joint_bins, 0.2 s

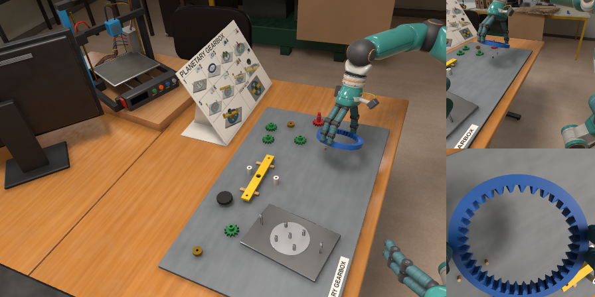R joints 51 91 -7 119 100 -80 -4, 467 -296 857, 19 29 -94, 64 69 35, 125, tips 0 -75 146, 12 68 146, -12 68 146. L joints 42 45 25 125 -58 89 -129, 374 170 958, -4 -96 -26, -100 5 -5, 126, tips 0 75 145, 12 -74 147, -12 -74 147. Torso joints 336. Base. Camera 634 577 1575, 15 -74 -65, -99 -10 -12

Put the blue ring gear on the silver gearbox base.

175 99 95 122 110 101 143 224 128 128 128 128 128 128 128 128 128 127 128 128 128 128 128 127 255 128 128 128 128 128 128 128 128 128 129 128 128 128
